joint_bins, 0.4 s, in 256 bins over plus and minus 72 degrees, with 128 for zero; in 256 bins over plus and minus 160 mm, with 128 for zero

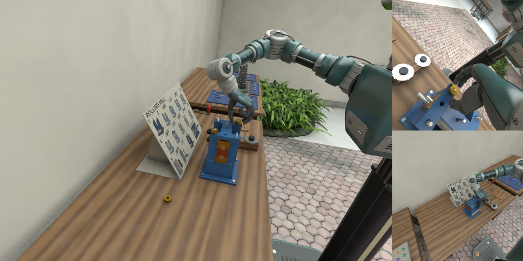R joints 105 31 -111 91 -53 104 41, 448 -113 985, 0 2 -100, -96 -27 0, 35, tips 15 22 124, 24 71 125, 6 72 125, -10 41 65, -22 40 58. Torso joints 684. Base. Camera 473 690 1362, 15 -86 -49, -97 -22 8

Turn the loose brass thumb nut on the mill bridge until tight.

142 118 116 149 99 127 67 91 128 128 128 128 128 128 128 128 128 128 127 128 129 127 128 127 128 128 128
